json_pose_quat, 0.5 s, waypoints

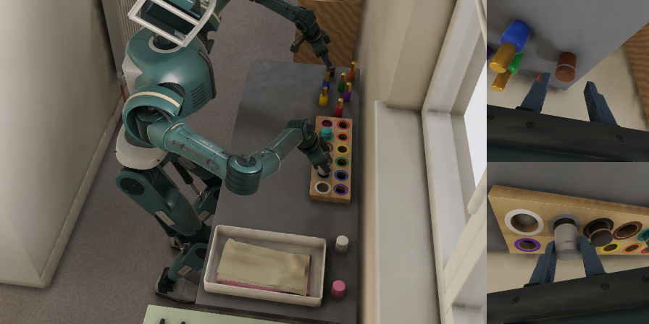R 524 -64 67, 42 22 -88, -45 89 0, 33. L 483 461 74, 44 17 -88, -34 94 1, 50. Base. Camera 491 -1268 1399, -12 65 -75, 98 19 0
{"right": {"position": [0.524, -0.064, 0.067], "rotation": [0.237, -0.225, 0.943, 0.059], "gripper": 0.033}, "left": {"position": [0.483, 0.461, 0.074], "rotation": [0.238, -0.168, 0.955, 0.047], "gripper": 0.050}, "base": [0.000, 0.000, 0.000]}

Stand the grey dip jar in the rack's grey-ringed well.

{"right": {"position": [0.525, -0.065, 0.063], "gripper": 0.000}, "left": {"position": [0.483, 0.462, 0.074]}}
